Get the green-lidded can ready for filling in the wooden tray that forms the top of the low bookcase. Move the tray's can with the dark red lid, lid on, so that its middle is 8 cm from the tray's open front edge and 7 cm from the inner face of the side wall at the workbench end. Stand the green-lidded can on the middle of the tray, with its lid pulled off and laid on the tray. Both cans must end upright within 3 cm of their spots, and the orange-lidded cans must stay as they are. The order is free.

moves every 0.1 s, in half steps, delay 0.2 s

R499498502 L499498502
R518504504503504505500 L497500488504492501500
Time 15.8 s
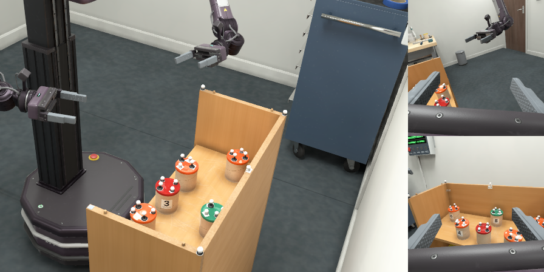C535 R428693550600507495495496400110e354617537 L501689624428507431436529571110e511623718

R546512509507512513497 L495502466513480501495
R565516510509518518500 L495502456519472501500
R570516507512522524500 L497502457519470501494
R567516503513522526500 L498502461519468503500
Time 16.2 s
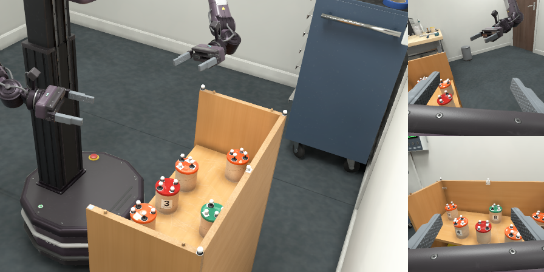C535 R437696551598516487487500401107e355617536 L501689617437513423427522564110e512620719

R562516500513522526497 L499502463519468503500e497492519
R557514497513524526500 L499502465521468501500e496494518
R555512496515524527500 L500502467521468501496e499492511
R552512495515524527500 L498502468519470501500e501492504
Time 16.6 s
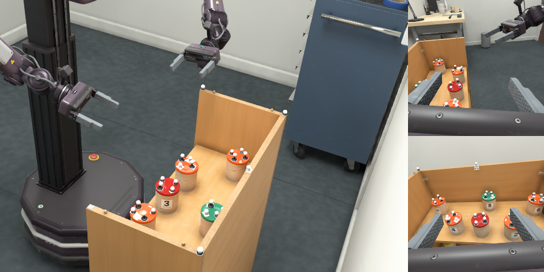C535 R452700550589536472468506405104e357618536 L501690608456524413413512547104e511617722

R552512493513524526497 L500504469519470501500e502494499
R552510493515524525500 L500504469521468501500
R552510493515522525500 L498502469521468503497
R552510493515522527500 L498502469519468503500
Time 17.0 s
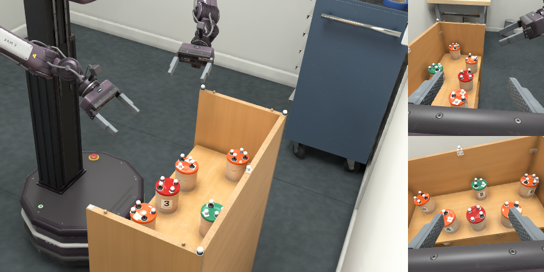C535 R464703549574555462450508414101e359625537 L501691601477537410404505527100e512616722

R554510492513524528496 L498504469519468501500
R560510491513524526500 L498504468521468501500
R563510488513524526500 L497502466521470501495
R559508487512522524500 L499502463519470501500
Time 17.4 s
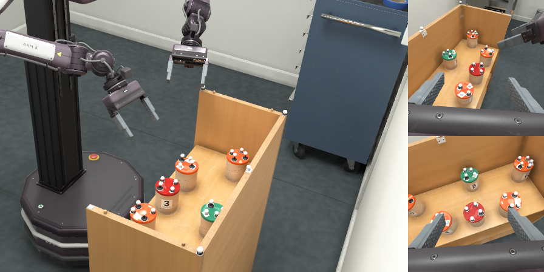C535 R477705546554572457434505425097e365640542 L501692594498551414400500503097e513616717

R556508492511518520500 L496504462519470503500
R539506498507510513500 L495502472515478502500
R517500502503502505500 L497498488
R501498504
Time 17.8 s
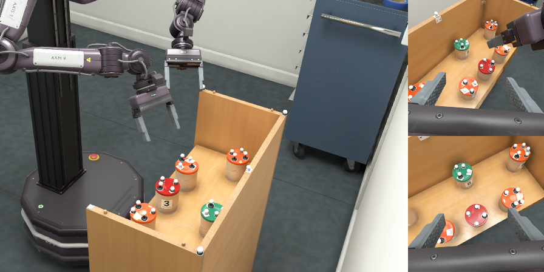C535 R489707544537582457424500435097e379660557 L500693585513562423402499483092e514617705

R495498505500500500500
hold
R501500502
hold
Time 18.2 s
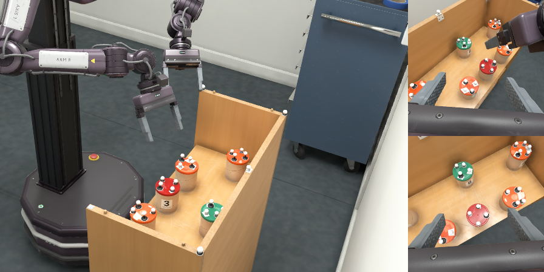C535 R489707544537583457424500435097e379661558 L500693585514562423402500482092e514617705

L499500502
R499506502e503512505 L497508503e501506496
R497520503e503528505 L497522503e501520496
R499536502e503540503 L500534500e499536498
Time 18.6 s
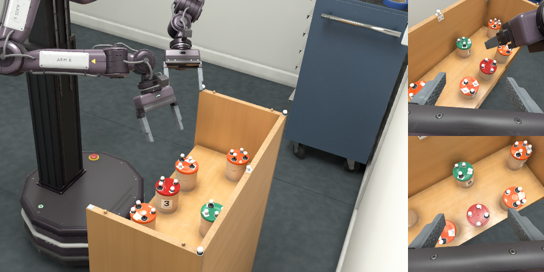C535 R489708544537583457424500435097e379662558 L500694585514562423402500482092e515618705

R500546500e505540497 L500544500e499546498
R501550502e505540495 L501548502e499546496
R499544502e503542497 L499546502e499544498
R498540501e502544501 L499542502e499544498
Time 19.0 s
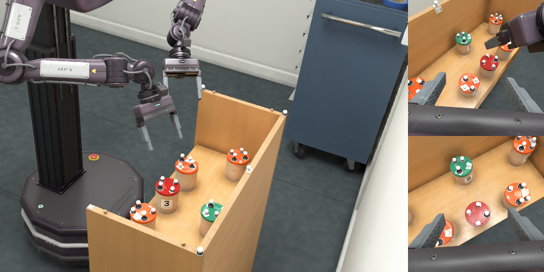C535 R489718544536583457424500435097e380670557 L501704585514562423402500482092e514627704

R498540501e502542501 L497542503e499544498
R499538502e504542501 L499538502e499540498
R499538502e504542501 L499538502e499540498
R499538502e502542501 L499538502e500542500
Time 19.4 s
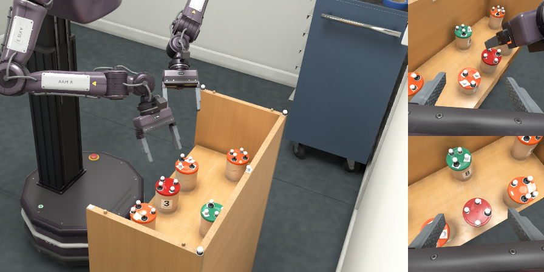C535 R489728544537583457424500435097e379679557 L500713585514562423402500482092e514636704

R499534502e503544503 L499534502e500540500
R499524502e503548510 L499524502e502532501
L499510502
hold
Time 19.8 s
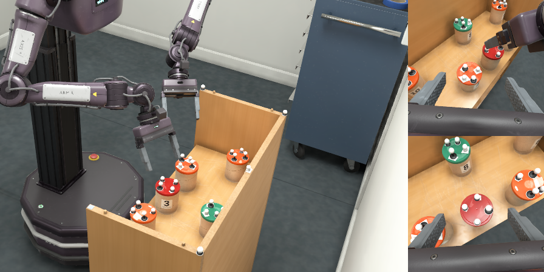C535 R489735544537583457424500435097e379689558 L500721585514562423402500482092e515645705

hold
R498502501
hold
R500502500
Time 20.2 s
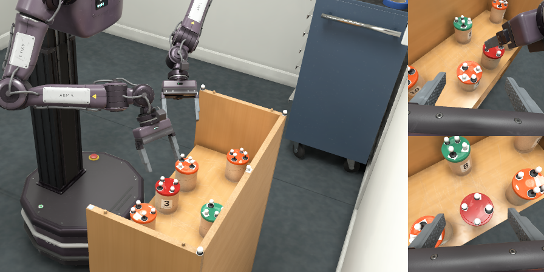C535 R489735544537583457424500435097e379690558 L500721585514562423402500482092e515645705

R506522492
R514548484
R516564483
R514568484
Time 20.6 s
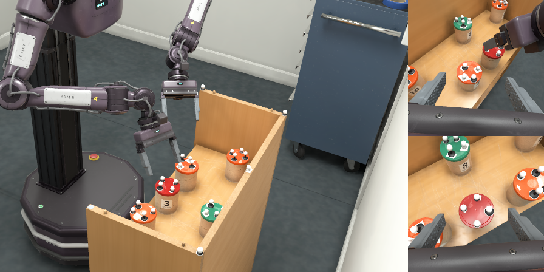C535 R491741542536583457424500435097e381689556 L500721585514562423402500482092e515645705

R510554489
R507534494
R503516497
hold
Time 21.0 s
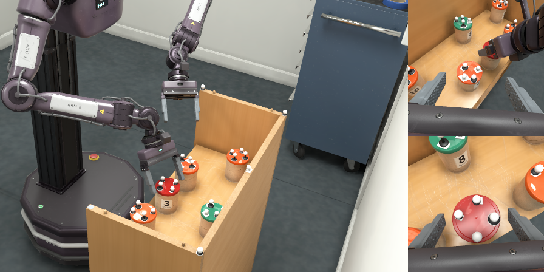C535 R494753539536583457424500435097e385688554 L500721585514562423402500482092e515645705

hold
R499498502500500500460
R499498502500500500460
R499498502500500500460
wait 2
R500500500500500500460
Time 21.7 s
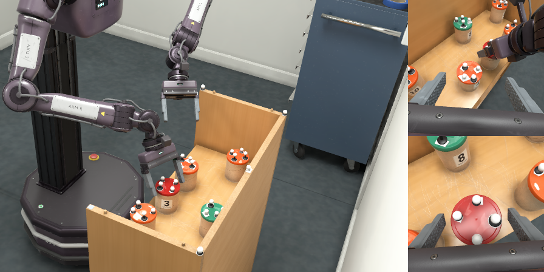C535 R494754539536583457424500435086e386688554 L500721585514562423402500482092e515645705

R500500500500500500490
R499500502500500500490
R499496502500500500490
R498478501
R498456501
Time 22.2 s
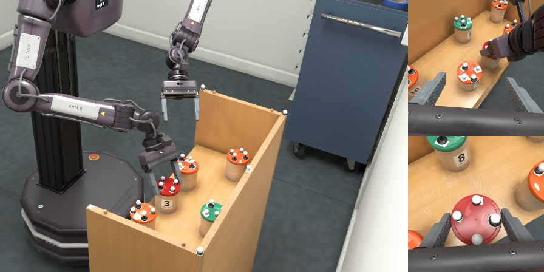C535 R494754539536583457424500435076e386688554 L500721585514562423402500482092e515645705

R498448501
R499452502
R500468500e501510512
R500486500e502508508
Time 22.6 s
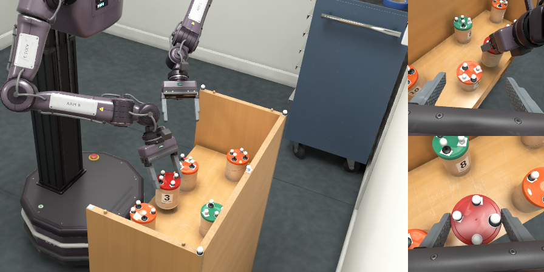C535 R494745539537583458424500435076e384689556 L500721585514562423402500482092e515645705

Re503502503
hold
hold
hold
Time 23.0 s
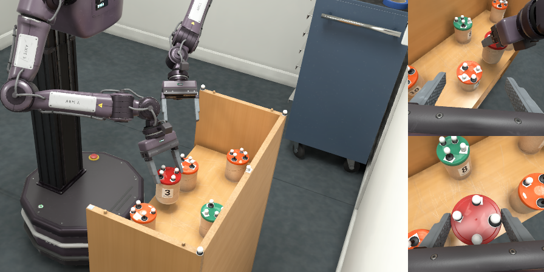C535 R494742539536583458424500435076e384690557 L500721585514562423402500482092e515645705

hold
R499498502
R499496504
hold
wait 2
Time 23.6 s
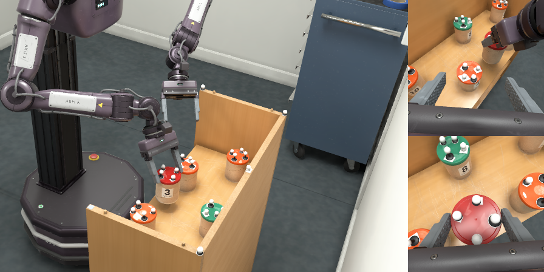C535 R494742539536583458424500435076e384690557 L500721585514562423402500482092e515645705

R498468501
R498434501500504500500
R497414495500506500500
R492406484498508501500
R483418457498508501500
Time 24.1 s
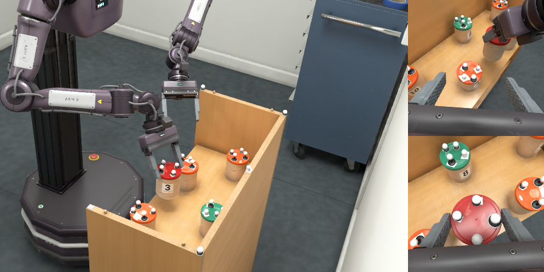C535 R494733539536583457423500436076e385693561 L500721585514562423402500482092e515645705

R474438430500510500500
R465464414500510500500
R461482407500510500500
R461492405500510500500
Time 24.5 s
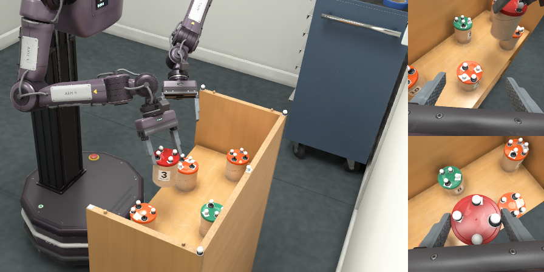C535 R490717527533583455419500441076e389698572 L500721585514562423402500482092e515645705

R463496404498510501500
R465500404498510501500e512496482
R463506404498510501500
R465522412499510498500
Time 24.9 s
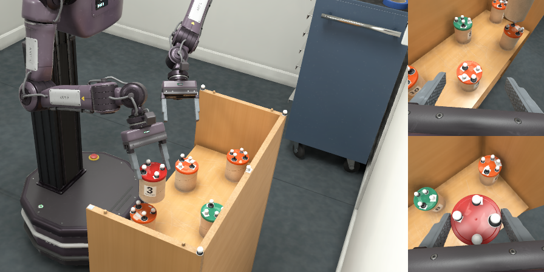C535 R482716505529583453415500447076e393698572 L500721585514562423402500482092e515645705

R467542422499510498500
R477568442498508501500
R484586463498506501500e469482467
R490596484500506500500e477488481
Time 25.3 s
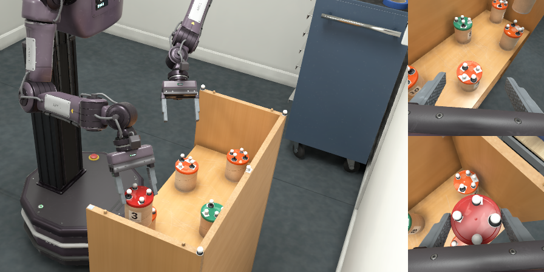C535 R475724486526583451411500454076e390695565 L500721585514562423402500482092e515645705

R496596499e486490487
R499580502e493492489
R499562504e500496492
R499542504e503500495
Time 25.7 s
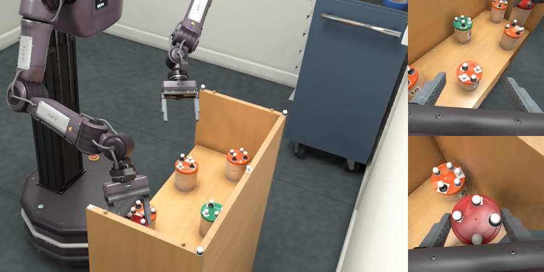C535 R473745482524583450410500457076e386693562 L500721585514562423402500482092e515645705

R499526504e504500499
R499512504
hold
hold
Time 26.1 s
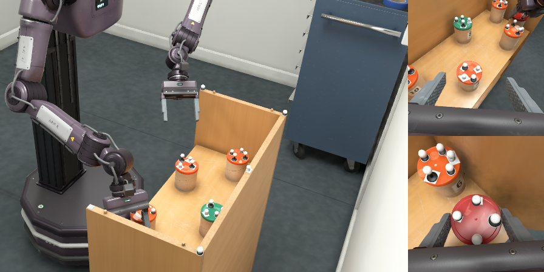C535 R473753482524583450410500457076e387693561 L500721585514562423402500482092e515645705

hold
hold
R499498502500500500514
R499498502500500500509
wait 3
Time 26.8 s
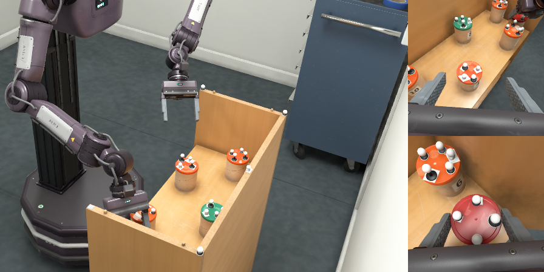C535 R473754483524583450410500457078e386693561 L500721585514562423402500482092e515645705

hold
hold
hold
R498482509
R493454520498498499500
